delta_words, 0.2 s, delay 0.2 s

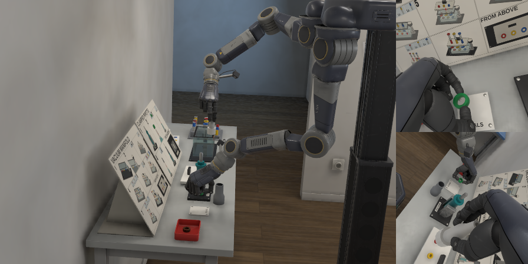R 78 555 2085, 0 100 0, -10 0 -100, 16, tips 15 29 124, 24 60 126, 6 61 125, -11 43 56, -22 42 51. L 27 765 1768, -5 97 24, 98 0 19, 13, tips 17 -23 106, 18 -58 108, 7 -44 68, -10 -41 60, -21 -40 54. Base. Camera 831, 1 28 96, 100 -3 0

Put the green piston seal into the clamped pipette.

R right 0 close 15t500514496i499493498m501494498r500500500l501500500 L right 2 up 87 away 30 cw 5 close 2t500499499i501503498m500500499r500499499l500499500 B500500500
